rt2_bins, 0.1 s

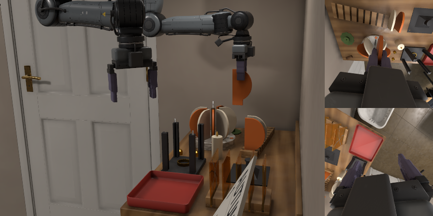R 160 -350 1120, 0 0 -100, -78 -62 0, 94. L 372 203 1087, 1 0 -100, -14 -99 0, 12. Base. Camera 542 -1247 1310, -31 92 -23, 95 31 -3

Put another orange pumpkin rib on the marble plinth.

0 128 128 128 128 128 128 0 115 132 119 128 128 128 255 128 128 128
